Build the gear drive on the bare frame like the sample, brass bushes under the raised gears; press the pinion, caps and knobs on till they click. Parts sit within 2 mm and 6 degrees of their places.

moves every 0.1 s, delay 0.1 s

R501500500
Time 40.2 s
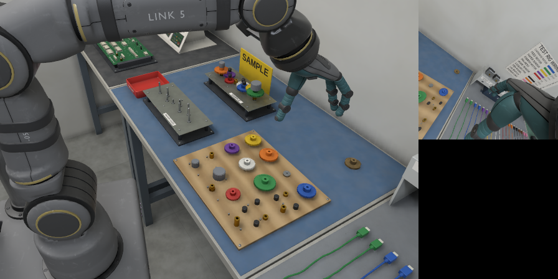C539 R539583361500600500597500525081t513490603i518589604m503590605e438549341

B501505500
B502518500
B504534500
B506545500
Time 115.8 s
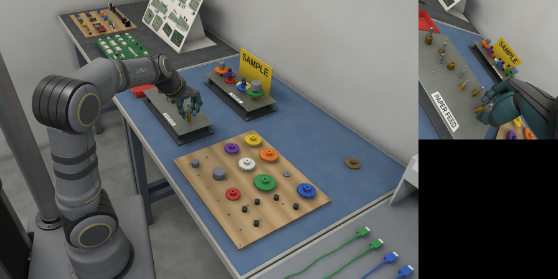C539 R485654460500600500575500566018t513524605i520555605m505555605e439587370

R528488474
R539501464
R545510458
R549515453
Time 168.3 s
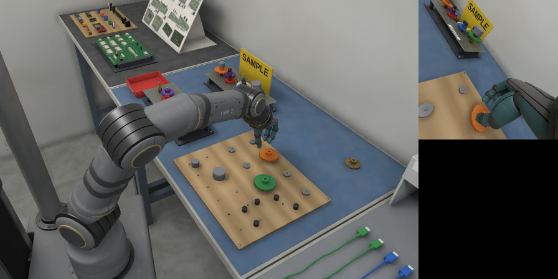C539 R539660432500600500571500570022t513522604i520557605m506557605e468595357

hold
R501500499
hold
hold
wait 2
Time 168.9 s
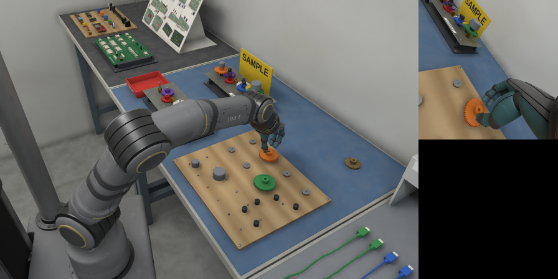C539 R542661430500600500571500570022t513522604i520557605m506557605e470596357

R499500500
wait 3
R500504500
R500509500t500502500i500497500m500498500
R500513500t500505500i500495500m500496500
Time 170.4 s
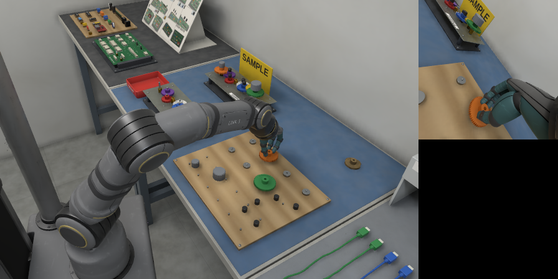C539 R542665430500600500572500570012t513526604i520550605m505552605e471596357

hold
Rt501506498i499497499
Rt501507498i499496499m499497499
R500495500e501501497
R500486500
R498480501
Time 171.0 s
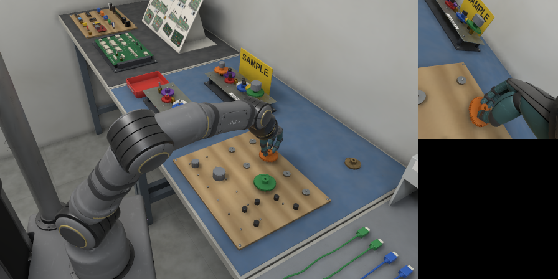C539 R542665430500600500571500570012t513527604i520550606m505552605e471596357

R494479504
R485481512500499500500
R473482523500497500500
R461481533500496500500
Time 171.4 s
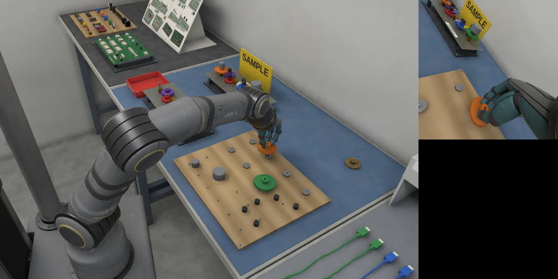C539 R539658432500600500571500570012t513527604i520550606m505552605e469595357

R452480541500495500500
R447480544500495500500
R444480546500495501500
R443480546500495501500
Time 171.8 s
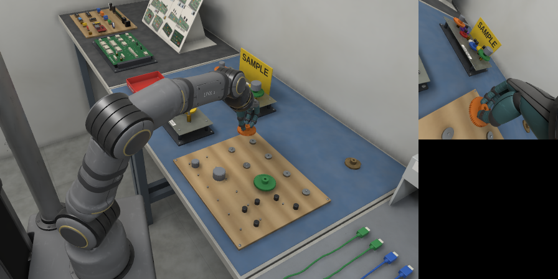C539 R524652445501600500567500574012t513527604i520550606m505552605e463592362

R444480546500495500500
R444482547500495500500
R444484547500495500500
R443489547500495500500
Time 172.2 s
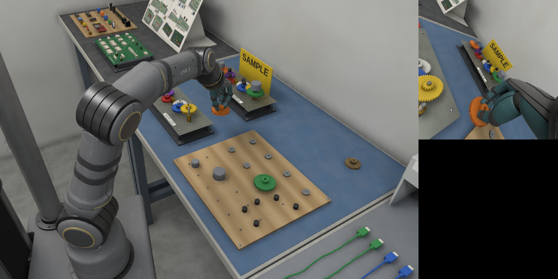C539 R506646460500600500563500577012t513527604i520550606m505552605e457590368

R443493547501495500500
R442497548501494500500
R442499548501494501500t500507498e511512532
R442500548500494501500e510515537
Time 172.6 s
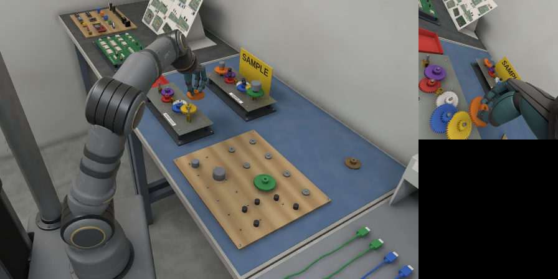C539 R487644476500600500558500581012t513527604i520550606m505552605e458591375

R442500548500495500500e506517542
R444501546501495500500e500519544
R447502543501496500500
R457504534501496500500
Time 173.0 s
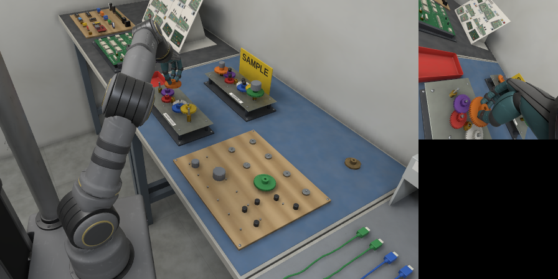C539 R469644492500600500554500584012t512527604i520550606m505552605e461597388

R470505524
R483505513
hold
hold
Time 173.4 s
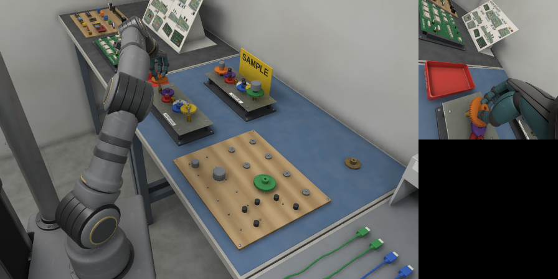C539 R459646500500600500551500586012t512527604i520550606m505552605e458602398

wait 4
R501499499
R502499499
hold
hold
hold
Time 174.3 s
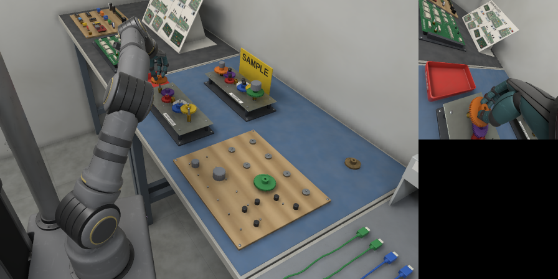C539 R459646500500600500551500586012t512527604i520550606m505552605e458602398

hold
R500501500
R500503500
R500505500t499506498i500496498m501496498
R500506500
R500506499
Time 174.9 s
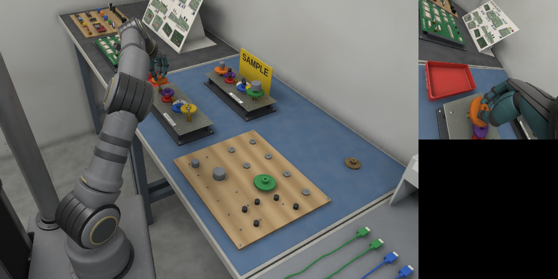C539 R459647501500600500551500586012t512527604i520550606m505552605e458602398

R500506499
R501506499t501507498m499497499
R501506499
R501506499
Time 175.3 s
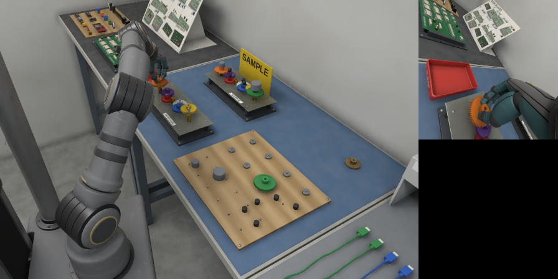C539 R459649501500600500551500586012t511526604i520549605m506552605e459602398

R501506499
R501506499t502507499m500496499
R501506499t502505499i499498499m500497499
R501506499t500502500i500499500m500499500
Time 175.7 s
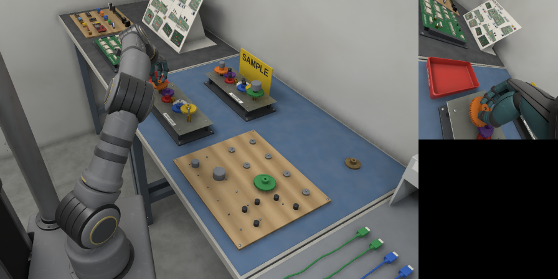C539 R459651501500600500551500586012t511527604i520549605m505552605e459602398

R501505499t499500500i500501500m500501500
R500504499t499499500i500501500m500502500
Rt499498500i500502500m500502500
Rt500497500i500502500m500503500
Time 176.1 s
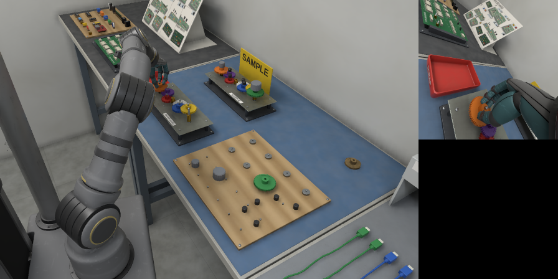C539 R459653501500600500551500586014t511525605i520551605m505553605e459602399

Ri500502500
Rt500497500i500502500
Rt500498499
Rt500498499
R501497499
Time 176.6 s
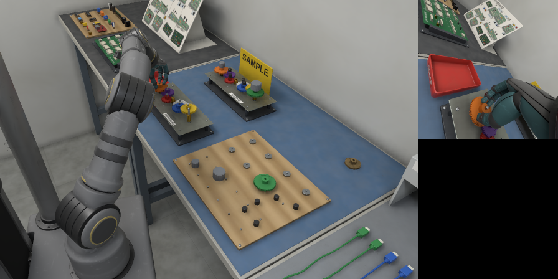C539 R458653501500600500551500586020t511522604i520553605m505556605e459602399

R502492498t500499500
R506485493t500501501
R513480484500501500500t501501501i500502500
R524479472500502500500i500503500
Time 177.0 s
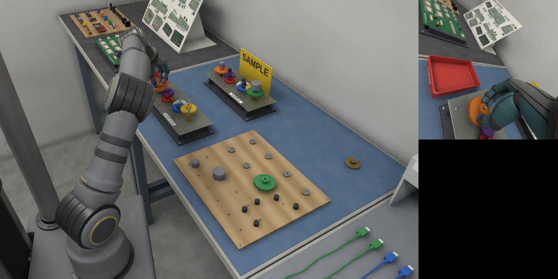C539 R459652500500600500551500586021t511521604i520553605m505556605e459602398

R533482459500503500500
R541486450500504500500t501500500
R544490445499504500500e491476449
R546491443499504500500e483479451
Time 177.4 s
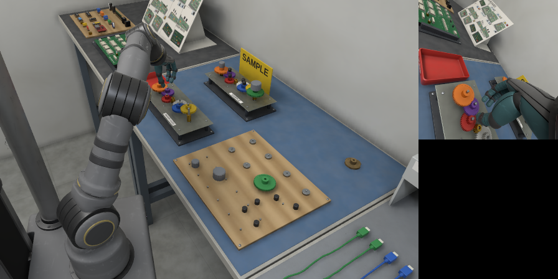C539 R468646489500600501553499585022t512522604i520556605m505556605e458595386

R546491442499504500500
R547491442499505500500
R547493442499505501500
R547496442499505501500
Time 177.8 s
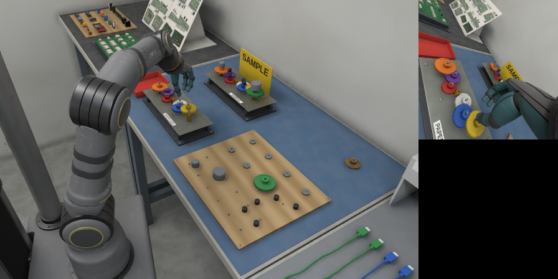C539 R482643471500600501557499582022t512522604i520556605m505556605e450588371

R547499443500505500500
R546502444500505500500
R546508444501504500500
R545515444500504500500
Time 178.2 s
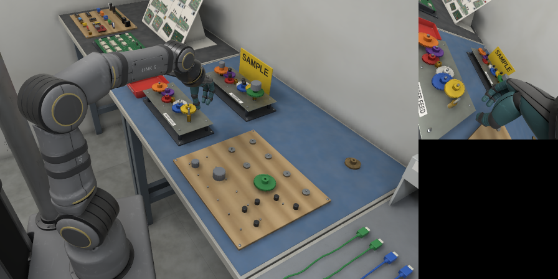C539 R497642452500600500562500579022t512522604i520556605m505556605e432587371

R545520444500504500500
R544521445499504500500
R544522445499504500500
R545522445500504500500
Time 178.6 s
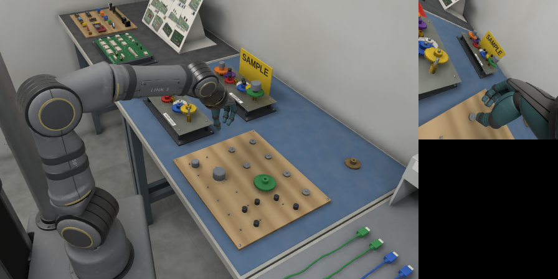C539 R511647434500600500565500576022t512522604i520556605m505556605e433587369

R545523445500505500500
R544523446500505500500
R541522448
R536519455499503500500
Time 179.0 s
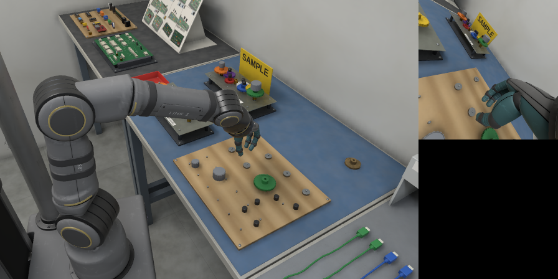C539 R525655417500600501569500573022t512522604i520556605m505556605e440587366

R528514465500503500500
R519509477
hold
hold
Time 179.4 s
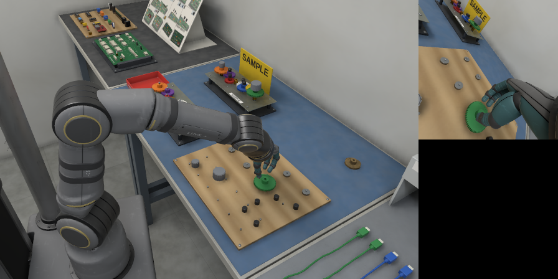C539 R535660404500600500571500570022t512522604i520556605m505556605e448587363

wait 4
R500500500
hold
hold
R500505500
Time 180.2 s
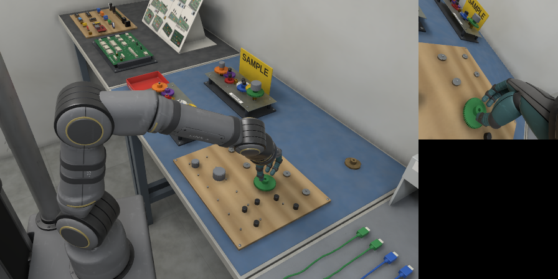C539 R536661403500600500571500570022t512522604i520556605m505556605e448587363

R500510500t500503500i500498500m500498500
R500513500t500505500i500496500m500495500
R500513500t500505500
Rt500505500i500496500m500495500
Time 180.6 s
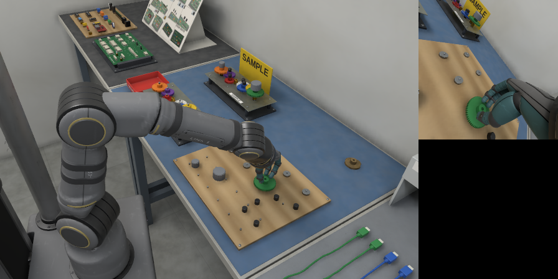C539 R536664403500600500571500570016t513525604i520554605m505553605e449588363

Rt500499500i500496500m501500500
Rt500501500i499500500m500499500
Rt501505498i499499499m500498499
Rt501508498i499499499m500497499
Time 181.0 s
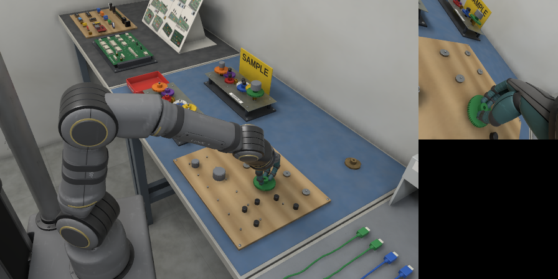C539 R536665403500600500571500570014t512526605i520552605m505552605e450588363

Rt501508498i500497500
Ri500497499m500496498
hold
hold
R501491500
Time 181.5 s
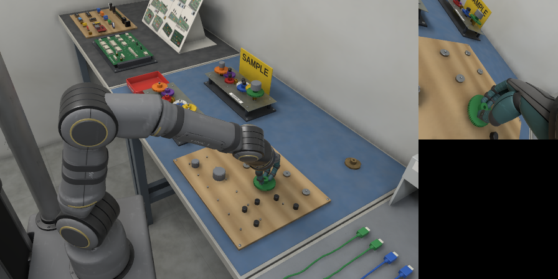C539 R536665403500600500571500570012t513527604i520552605m506552605e450588363

R500482500
R498479503
R493481507
R484484517
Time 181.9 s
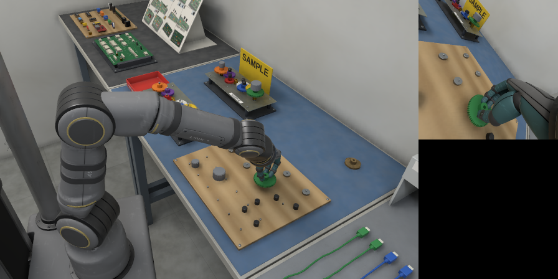C539 R536661403500600500571500570012t513527604i520552605m506551605e448587363

R475482528
R465481538
R459480545
R456481548
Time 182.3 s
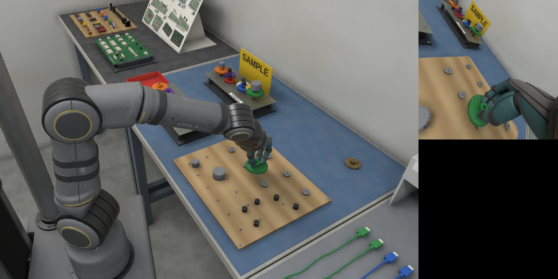C539 R529655411500600500572500570012t513527604i520552605m506551605e442587366

R455481550e468502511
R455481550
R455481550
R454482550
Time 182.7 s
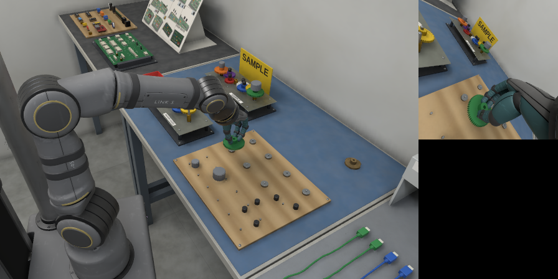C539 R515649427500600500572500570012t513527604i520552605m506551605e431587369

R454483550500500500500
R454486550
R455489550e488504512
R458495546
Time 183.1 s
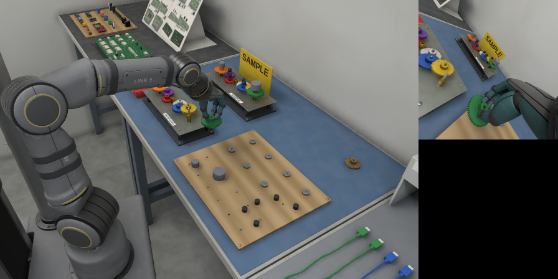C539 R500644443500600500572500570012t513527604i520552605m506551605e424588372

R463500541
R473504530
R483505519
R492504509
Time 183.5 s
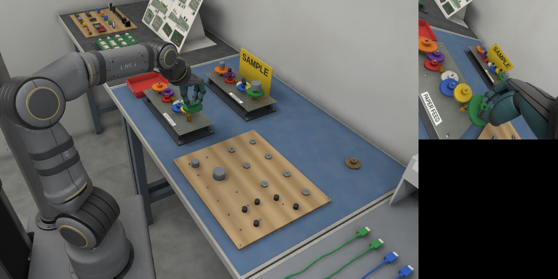C539 R487643458500600500572500570012t513527604i520552605m506551605e422590376

hold
hold
hold
hold
hold
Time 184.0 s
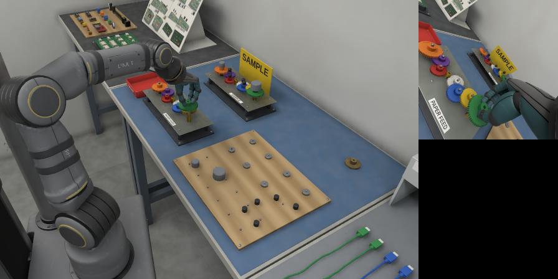C539 R485644460500600500571500570012t513527604i520552605m506551605e421590377

R501499499
R502499499
hold
hold
R501499499
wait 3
R501501499
R502503498
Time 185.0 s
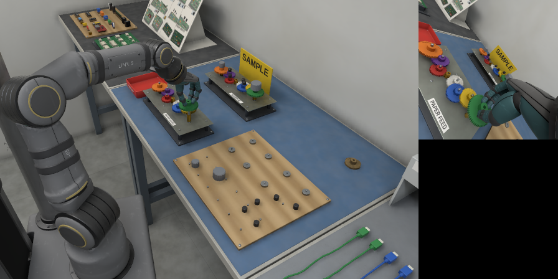C539 R485644460500600500571500570012t513527604i520552605m506551605e421590377

R502505498
R501506499
R501506499
R501506499
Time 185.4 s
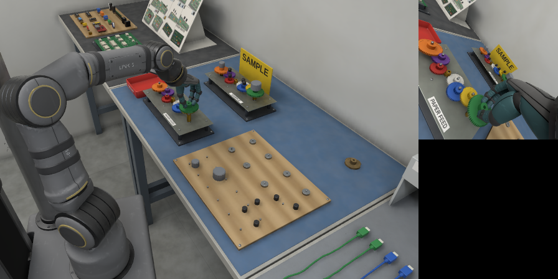C539 R485646460500600500571500570012t513527604i520552605m506551605e422590377

R501506499
R501506499
R501506499t499507498m500497499
R501506499
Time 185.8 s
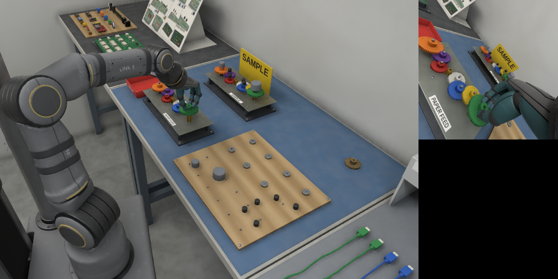C539 R485648460500600500571500570012t513527604i520552605m506551605e422590377

R501506499
R501507499t500505499i499498500m500498500
R501507499t500502500i500499500m500499500
R501506499t500499500i500501500m500500499
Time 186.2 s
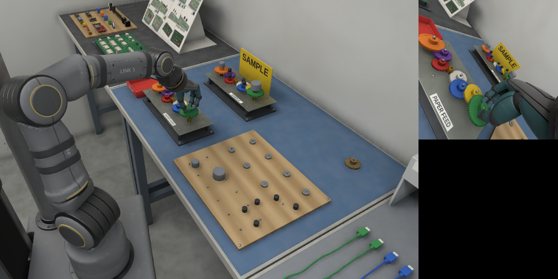C539 R485650460500600500571500570013t512527604i520552605m506552605e422590377

R501504499t500499500m500501500
Rt500498500i500502500m500502500
Rt500497500i500503500m500503500
hold
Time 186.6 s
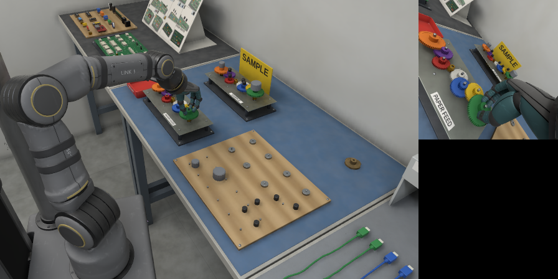C539 R485651460500600500572500570016t512526605i521554605m506553605e422590378

Rt500497500i500501500
hold
R501497499t501498500
R501493499
R506489494
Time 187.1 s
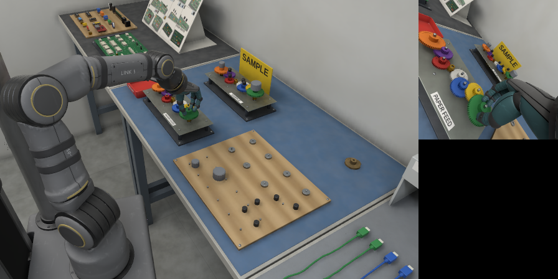C539 R485651460500600500572500570021t512523605i521556605m506556605e422590378

R513487485
R523490473500501500500t500503500i499499500m500499500
R533497461500502500500t500507498i499497499m499497499
R540504453t500502500i499500500m500499500
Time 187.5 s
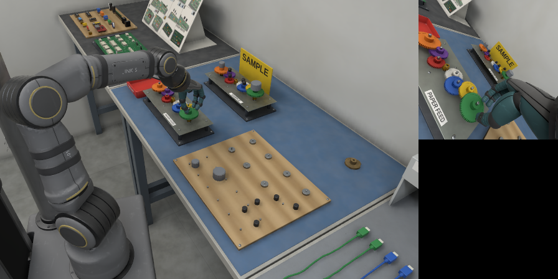C539 R488648456500600500572500570021t513522605i520555605m506556605e423589375

R544509447500503500500
R546512445i500501501
R546512445500503500500
R546512445t500499500
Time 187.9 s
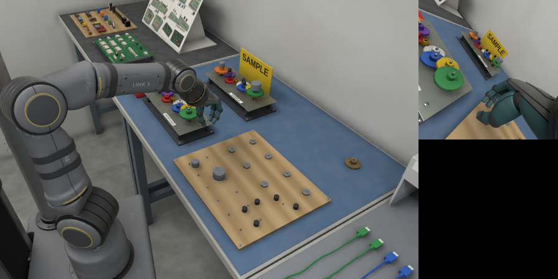C539 R501650440500600500573500568018t513524604i519555605m506554605e425588371

R546512445500503500500
R546512445
R546512445499503500500
R546512445499503500500
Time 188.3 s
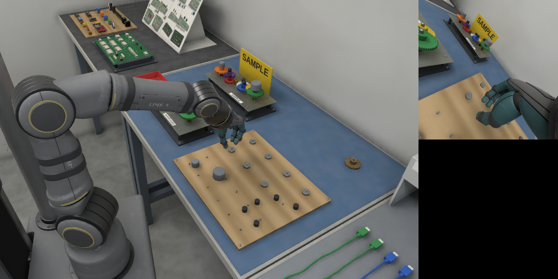C539 R516653423500600501575499566019t513524604i520555606m506554605e431587368

R546512445
R546512446500503500500
R544512448
R538510455500502500500
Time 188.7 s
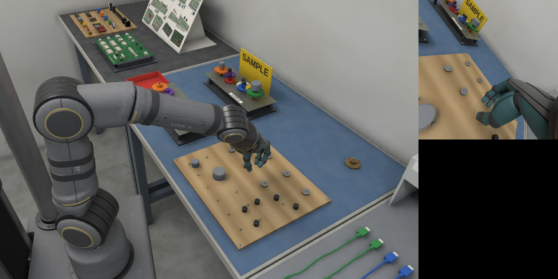C539 R531657405500600500577500564019t513524604i520555606m506554605e441586365

R529508465
R519505477
hold
R504501495
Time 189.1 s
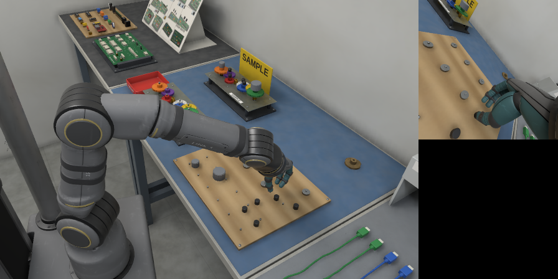C539 R541660392500600500578500563019t513524604i520555606m506554605e450588362

hold
R501500499500501500500
hold
R500499500
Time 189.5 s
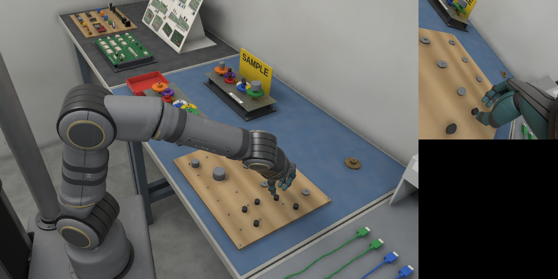C539 R542661391500600500578500562019t513524604i520555606m506554605e451588362

hold
R500500500
R500504500
R500508500
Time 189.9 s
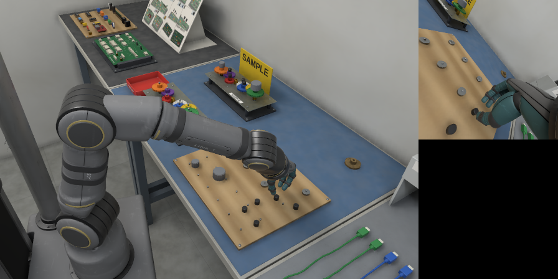C539 R542661391500600500578500562019t513524604i520555606m506554605e450588362

R500514500
R500518500t500503500i500496500m500498500
R501517500t500505500i500494500m500495500
R501513500i500494500
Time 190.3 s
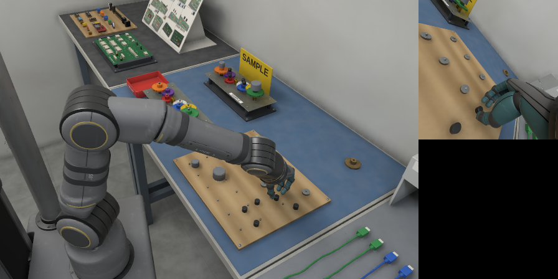C539 R542665391500600500578500562016t513525604i520553606m506553605e452588362

Rt500504500i500494500m500495500
Rt500504500i500494500m500495500
Rt500499500i500493499m500499500
Rt500504499i500498499m499499499
